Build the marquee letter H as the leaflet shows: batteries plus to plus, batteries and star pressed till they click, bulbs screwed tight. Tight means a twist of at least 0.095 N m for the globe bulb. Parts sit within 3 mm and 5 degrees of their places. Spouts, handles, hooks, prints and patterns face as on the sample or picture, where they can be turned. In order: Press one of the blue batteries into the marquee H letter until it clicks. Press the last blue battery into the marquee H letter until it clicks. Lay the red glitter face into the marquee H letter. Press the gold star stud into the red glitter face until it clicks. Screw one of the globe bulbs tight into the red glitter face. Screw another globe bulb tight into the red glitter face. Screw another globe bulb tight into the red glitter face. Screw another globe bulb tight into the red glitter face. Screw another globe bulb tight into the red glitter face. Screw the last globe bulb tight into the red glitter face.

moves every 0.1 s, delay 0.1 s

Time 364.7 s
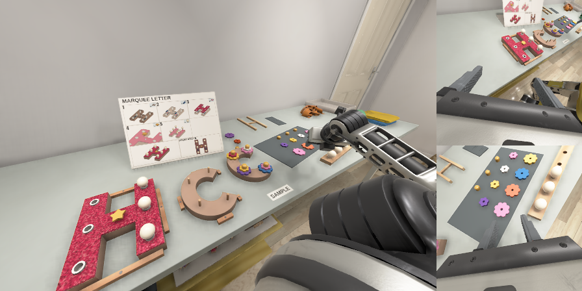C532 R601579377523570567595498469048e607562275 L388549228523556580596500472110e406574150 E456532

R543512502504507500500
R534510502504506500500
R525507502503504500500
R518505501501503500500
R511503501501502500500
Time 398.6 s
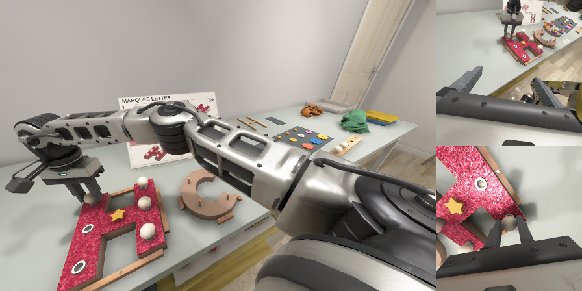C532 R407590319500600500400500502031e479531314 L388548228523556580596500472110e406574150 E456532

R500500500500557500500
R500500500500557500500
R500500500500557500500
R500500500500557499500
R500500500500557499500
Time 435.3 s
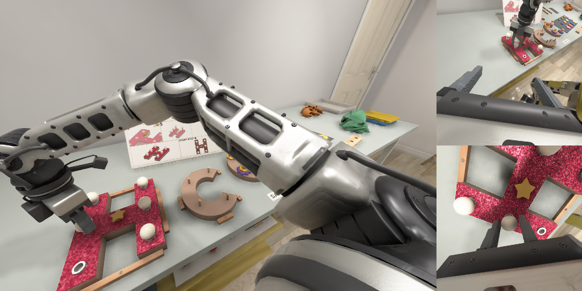C532 R418590299500600500591500459040e485515316 L388549228523556580596500472110e406574150 E456532

R500500500500457500500
R500501501500447500500
R500500500500444500500
R500500500500444500500
R501500500500444500500
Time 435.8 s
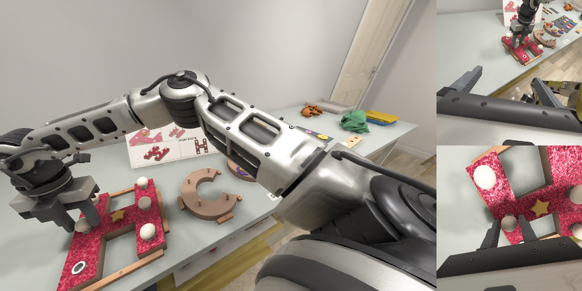C532 R418590299500600500593500538040e486518318 L388549228523556580596500472110e406574150 E456532

R500500500500445500500
R500501500500445500500
R500500500500445501500e501503502
R500500500500444500500
R500500500500444500500
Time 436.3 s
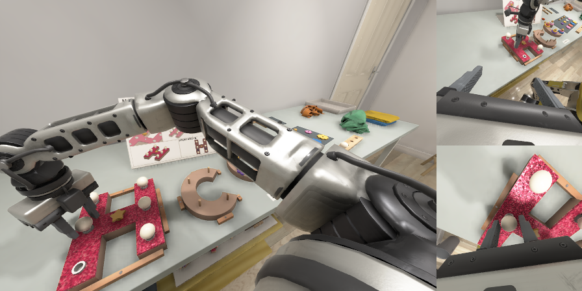C532 R418589299500600500506500600040e486522320 L388548228523556580596500472110e406574150 E456532

R500500500500444500500
R500500500500445500500
R500500500500445500500
R500501500500445500500
R500500500500444500500
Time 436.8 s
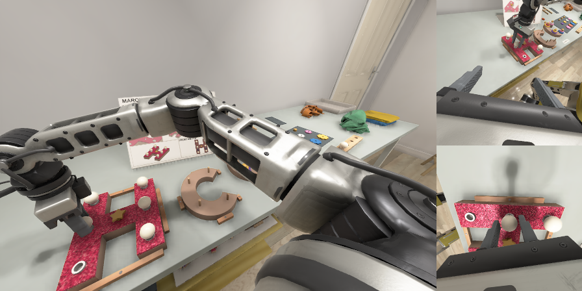C532 R418589299500600500425500566040e486525320 L388548228523556580596500472110e406573150 E456532

R500500500500444500500
R500500500500445500500
R500500500500445500500
R500500500500444500500e499501500
R500500501500444500500
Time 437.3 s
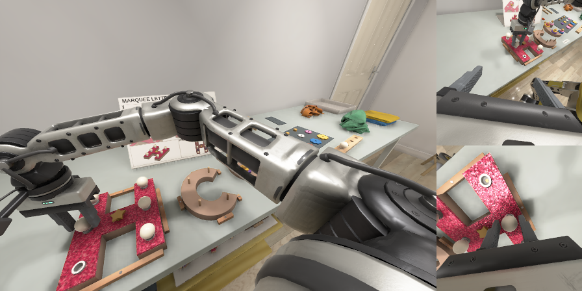C532 R418590299500600500408500461040e486528321 L388548228523556580596500472110e406574150 E456532

R500500500500445500500
R500500500500445500500
R500500500500444500500
R500500500500444500500
R500500500500448500500
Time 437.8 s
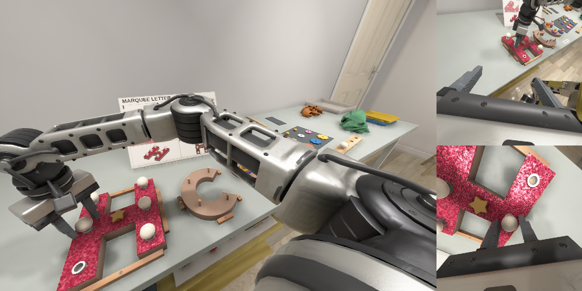C532 R418590299499600499476499403040e487529322 L388549228523556580596500472110e406574150 E456532

R500500500500467500500
hold
hold
R500500500500500500489
hold
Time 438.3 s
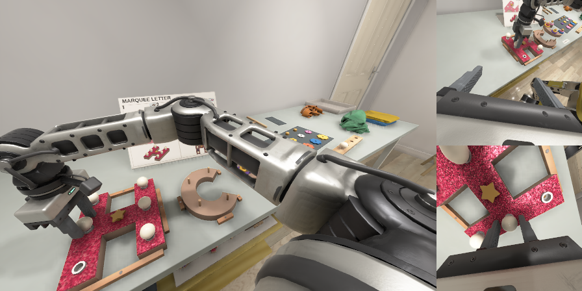C532 R418590299500600499515499401031e487530322 L388549228523556580596500472110e406574150 E456532

hold
hold
R500500500500504500500
R500500500500523500500
R500501500500544500500
R500501500500555500500
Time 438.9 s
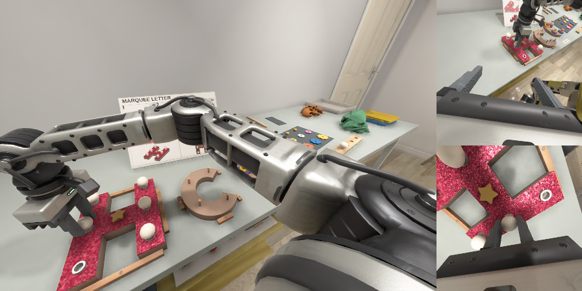C532 R418590299500600500501500400031e487530322 L388549228523556580596500472110e406574150 E456532

R500501500500557500500e500494499
R500501500500557500500
R500501500500557500500
R500501500500557500500
R500501500500557500500
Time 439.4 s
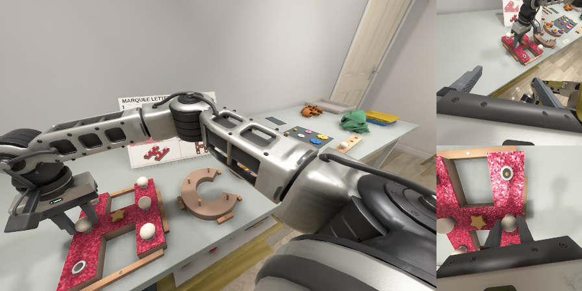C532 R418590299499600500410499456031e486528321 L388549228523556580596500472110e406574150 E456532

R500501501500557500500
R500501501499557500500
R500501500500557500500e500493498
R501501500500557500500
R501501500500557500500
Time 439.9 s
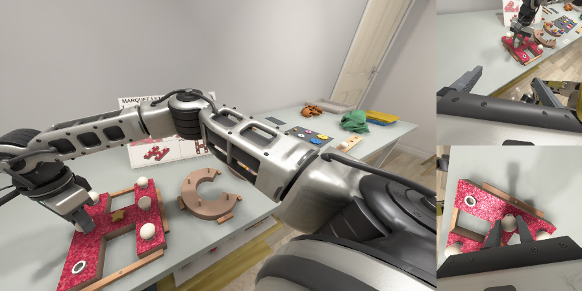C532 R418590299500600500417500556031e486525321 L388548228523556580596500472110e406573150 E456532

R500501501500557500500
R500500501500557500500
R500500501500558500500
R500500500500557500500
R500500500500557500500e499492497
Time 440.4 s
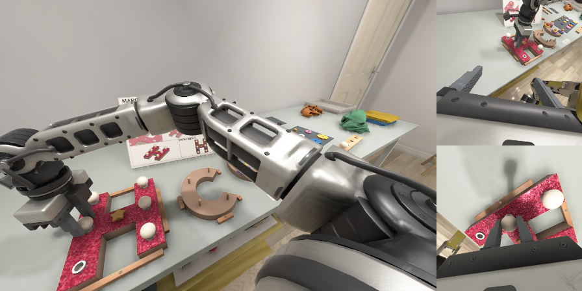C532 R418590299500600500507500600031e486522320 L388548228523556580596500472110e406573150 E456532

R500500500500557500500
R500500500500557500500
R500500500500557500500
R500500500500557500500
R500500500499557500500
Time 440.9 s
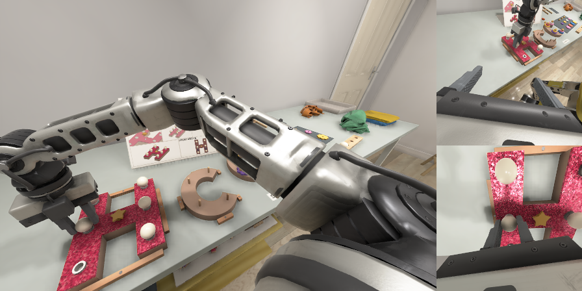C532 R418590299500600500590500544031e486519318 L388548228523556580596500472110e406574150 E456532

R500500500499557500500e499490495
R500500500500558500500
R500500500500558500500
R500500500500558500496
R500500500500554499500
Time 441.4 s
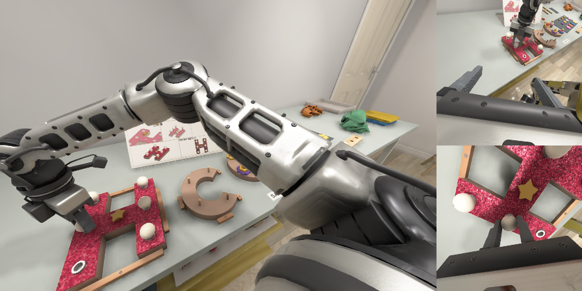C532 R418590299499600499584500445032e485514316 L388548228523556580596500472110e406573150 E456532

R500500500500535499500
R500500500500515500500
hold
hold
hold
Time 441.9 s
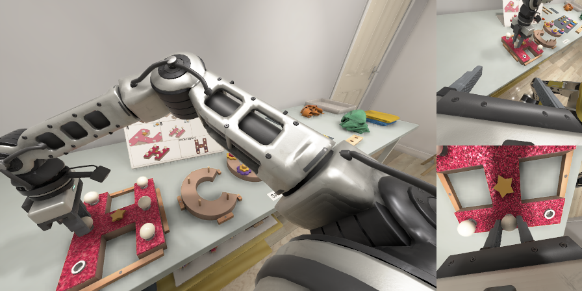C532 R418590299500600500555500416031e485513315 L388548228523556580596500472110e406573150 E456532

hold
R500500500500501500512
hold
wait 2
R500496500
R500489500
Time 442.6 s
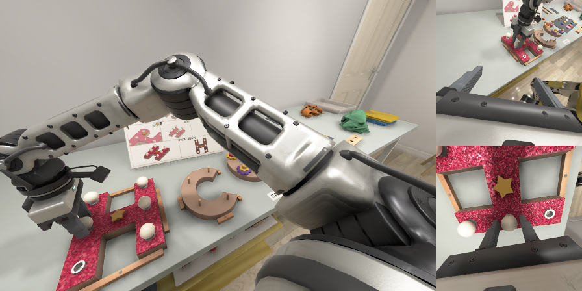C532 R418589299500600499554500416043e485512315 L388548228523556580596500472110e406573150 E456532

R502481501
R506475502
R517476507501499498500
R531484513503499497500
R543493518504499496500
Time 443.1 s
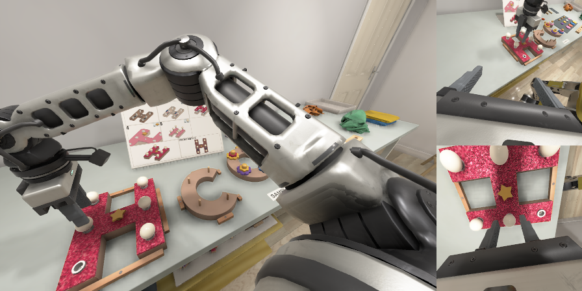C532 R425579302502600502555500416043e492505317 L388548228523556580596500472110e406573150 E456532

R549497521504499496500
R551498522503498496500
R552498522503498495500
R552499523504499495500
R552499522504499495500
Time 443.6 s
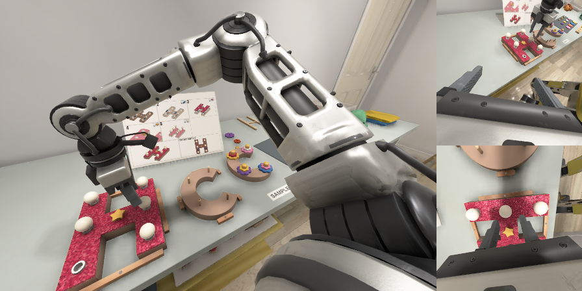C532 R452578314509599509557502418043e513498326 L388548228523556580596500472110e406573150 E456532

R552499522504499495500
R552499522504499495500e541494506
R551499522504499495500e543495505
R551499522504498495500e546505508
R551499522504498495505e549520512
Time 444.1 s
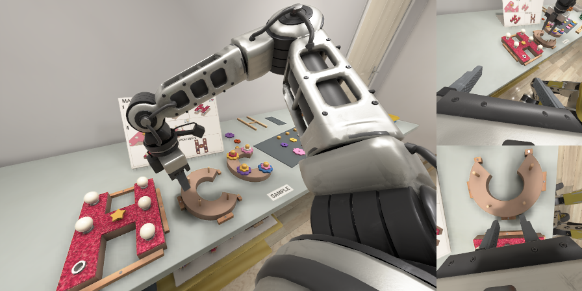C532 R479577326516597516559504419043e536497331 L388549228523556580596500472110e406574151 E456532

R552500522504499495500e553533513
R552500522504499495500e555540510
R552500522504499495500e553537502
R552500522504499495500e551532494
R552500522504499495500
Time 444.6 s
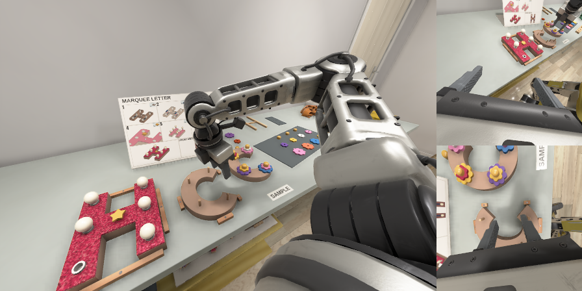C532 R504577336522595522561504421048e560512334 L388548228523556580596500472110e406574150 E456532

R551500523504499495500
R551501523504499495500
R552501522504499494500
R552501522504499494500
R552501523504499495500e532538469
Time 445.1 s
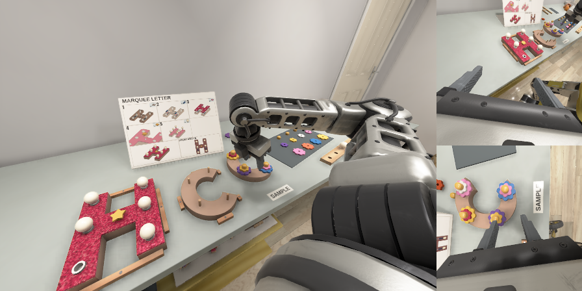C532 R534578349530590530563505423048e588538322 L388548228523556580596500472110e406574150 E456532

R553502523504499495500e529525466
R554501523504499494500e527513465
R553501523504499494500e522505467
R553501523504499495500e520498467
R553502523504499495500e518495468
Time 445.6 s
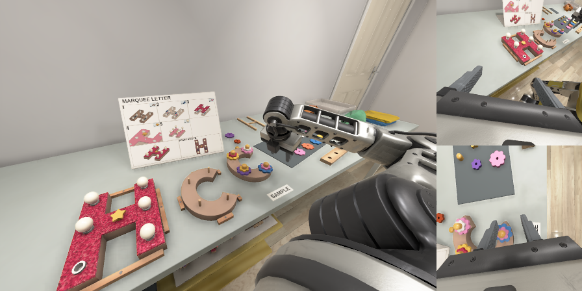C532 R562579360537586536565504424048e602545303 L388549228523556580596500472110e406574150 E456532

R552502523504499495500
R552503523504498495500
R552503523504498495500
R552503523504499495500
R551504523504499495500e504501488
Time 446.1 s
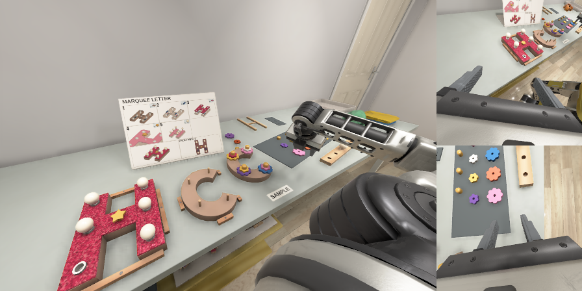C532 R589581372543580542567503426048e608545290 L388549228523556580596500472110e406574151 E456532

R551504523504499495500e503504490
R551503523504499495500e502503493
R551503522504499495500e501501496
R551504522504499495500
R551504523504499495500
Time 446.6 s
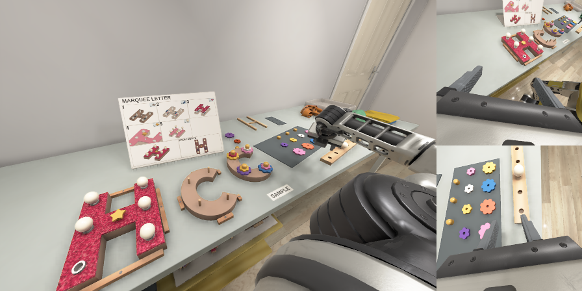C532 R617583384549573548569501427048e609545287 L388548228523556580596500472110e406574150 E456532

R551504523504499495500
R550504523504498495500e497500510
R545504520504499496500e496502511
R537503517503499496500e495502513
R527502514502499497500
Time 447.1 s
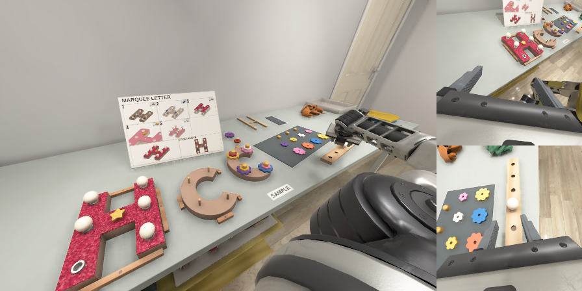C532 R641585394554566553570500429048e607545293 L388548228523556580596500472110e406573150 E456532

R519501511502499498500
R513501507
R508500505501500499500
R505500503
hold
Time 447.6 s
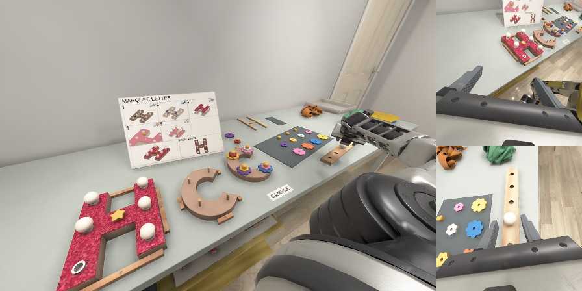C532 R648586397555563554571499429048e605544296 L388549228523556580596500472110e406574150 E456532

R501500501
hold
hold
hold
R502507503
R504514507
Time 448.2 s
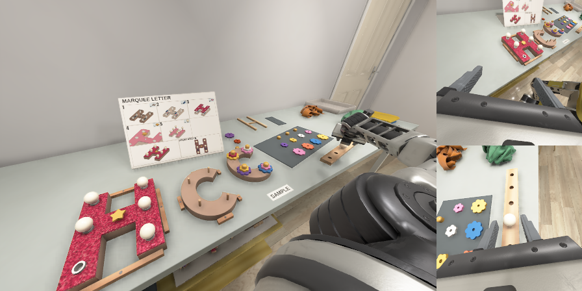C532 R649586398555563555571500429048e605544297 L388549228523556580596500472110e406574151 E456532

R506517509
R507515508
R506511505
R504507504
R503504502
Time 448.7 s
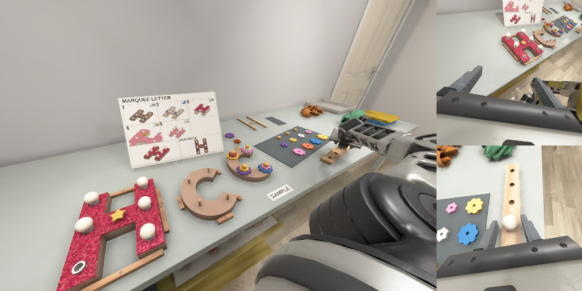C532 R652593401555563554571500429048e602545303 L388549228523556580596500472110e406574150 E456532

R501502501
hold
hold
R500500500500500500481
hold
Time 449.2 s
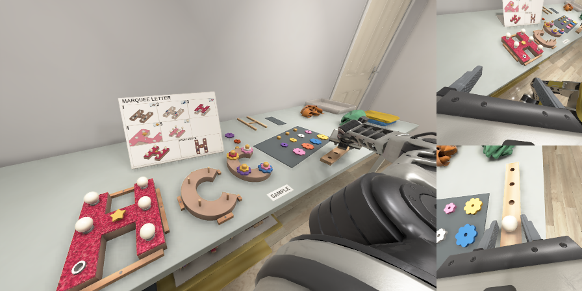C532 R652594402555563555571500429048e602545304 L388549228523556580596500472110e406574150 E456532

hold
hold
R500499500
R500492500
R498485499
R488481494498497500500e507501484
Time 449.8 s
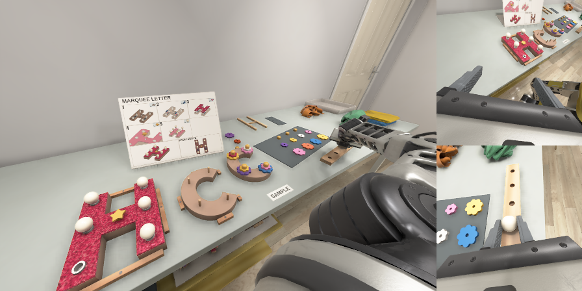C532 R652592402555563555571500429031e602544304 L388549228523556580596500472110e406574150 E456532

R475481488495493501500
R463485481493490501500
R454490476491488501500
R450493474490486502500e510499473
R449493474490486502500e507500478
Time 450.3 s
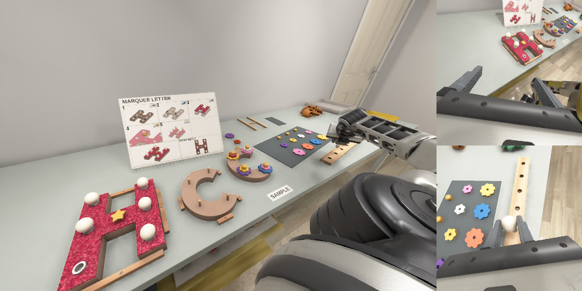C532 R632584391544571555582493444031e608544289 L388549228523556580596500472110e406574151 E456532

R448494475490485502500
R448494476490485502500
R447495477490484502500
R446494478491483503500e502497492
R446494479491483503500e501500496
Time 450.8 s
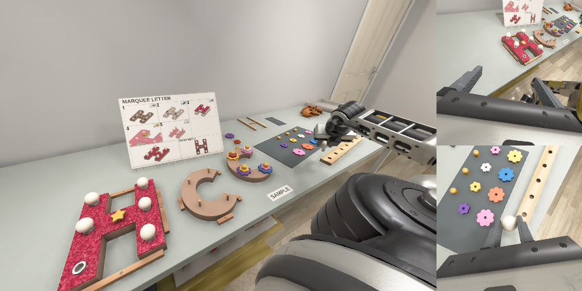C532 R605580379526581552595488471031e610541281 L388549228523556580596500472110e406574151 E456532

R446494480491483503500e500499501
R445495480492482503500e500499501
R445495479493482503500e499500504
R445495479494483503500
R445496479494483504500
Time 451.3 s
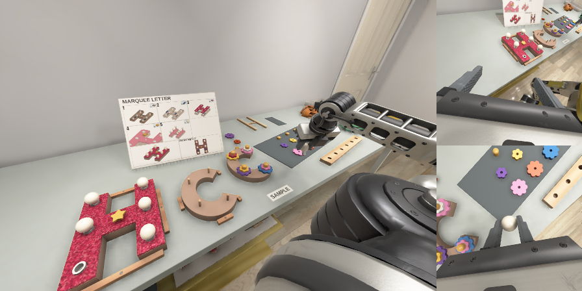C532 R576577368507588546599490503031e610541282 L388549228523556580596500472110e406574151 E456532

R446497478495483504500
R446497477496483504500e497501512
R446497478496484504500e495504518
R446496479496484504500
R445497481497484504500
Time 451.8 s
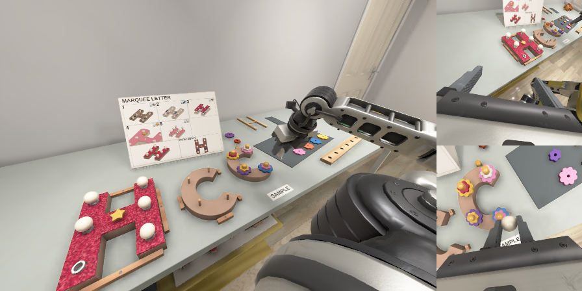C532 R550574357490591540595497531031e609540287 L388548228523556580596500472110e406573150 E456532

R445498482498484504500
R444499484499485504500
R444499486499485504500
R444499487499485504500
R444499488499486504500
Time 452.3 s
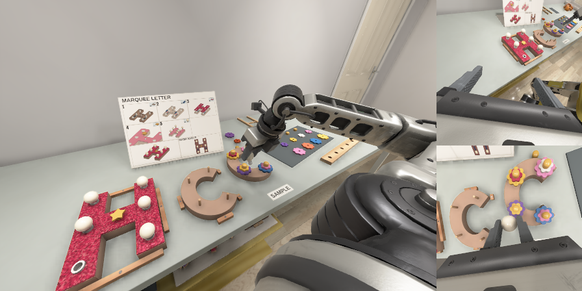C532 R518573347472591531581505559031e600537308 L388548228523556580596500472110e406573150 E456532

R444499487500486505500
R445499485501486505500
R447499481501486505500
R449499478501486505500e467496528
R450500474501487505500e466494525
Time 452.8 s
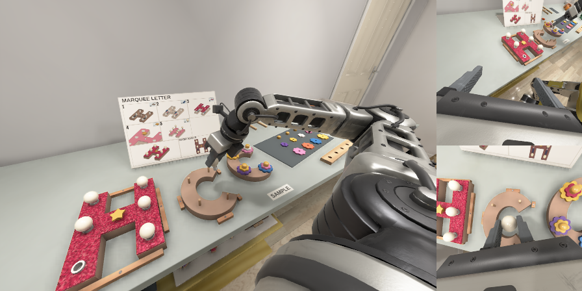C532 R491573339460588524565510576031e587536323 L388548228523556580596500472110e406573150 E456532

R452501471502488506500e464495524
R453501469502488506500e461497522
R454501467502487505500e458498521
R454500466502487505500e455499519
R454501465503488506500e453499516
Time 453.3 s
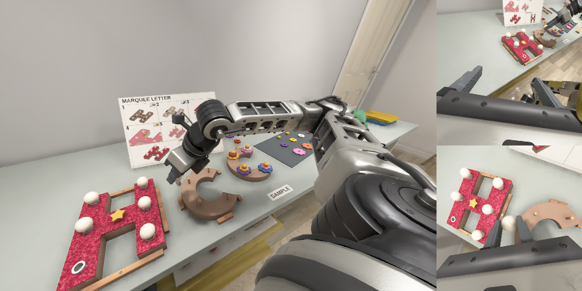C532 R464574321446583514542512590031e561534338 L388549228523556580596500472110e406574150 E456532

R456501464503488507500e451500511
R457501463503487507500e452502508
R459502461504486508500e454504505
R461502459505485508500
R463502458505485509500
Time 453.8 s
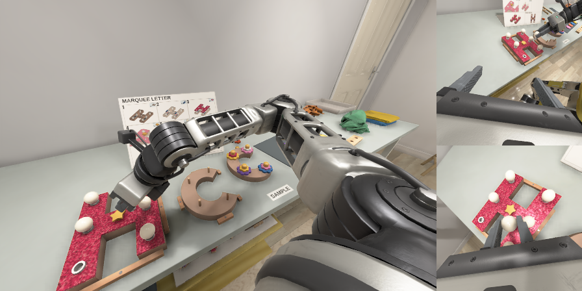C532 R441574301433574505517509598031e535535342 L388548228523556580596500472110e406573150 E456532

R465502458505486509500
R470503464505488508500
R476502470504490507500e471506494
R483501478503492505500
R489500485502494504500
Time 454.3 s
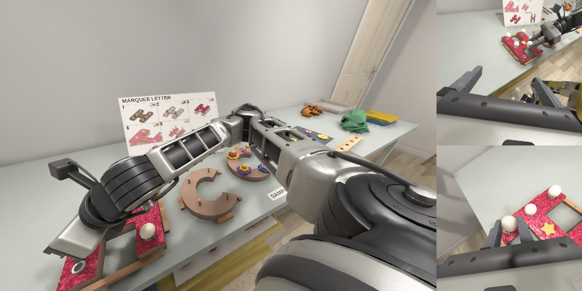C532 R426576283424565496496502600031e516539339 L388549228523556580596500472110e406574151 E456532

R493500491501496503500
R495500494
R497500496501499501500
hold
R500501500
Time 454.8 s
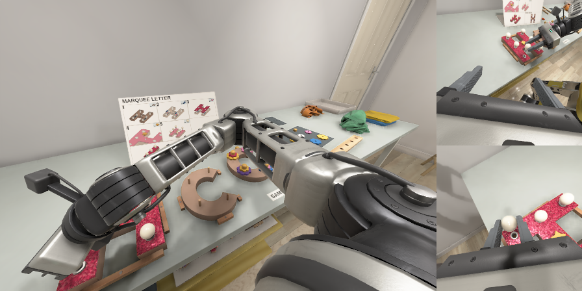C532 R424576280422563494492500600031e514541338 L388549228523556580596500472110e406574151 E456532

hold
hold
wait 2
R502504500
R503510500
R504515500
